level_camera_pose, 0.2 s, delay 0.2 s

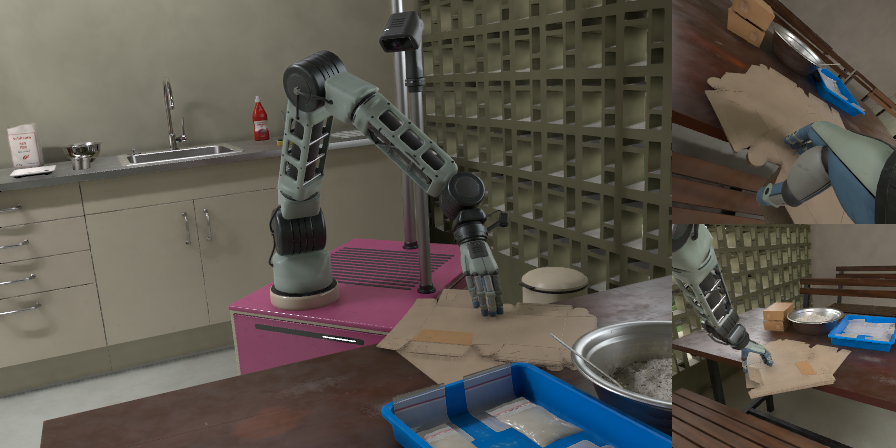R 263 459 1226, 7 100 4, 3 3 -100, 67, tips 16 10 106, 18 89 104, 3 91 104, -10 90 102, -24 87 86. Camera 478, -2 22 97, 100 8 0
R566615557507600504503503400067t500500500i500500500m500500500r500500500l500500500

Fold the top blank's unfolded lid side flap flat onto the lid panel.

R566614556507599516503515401063t500504500i500501500m500498501l500501499
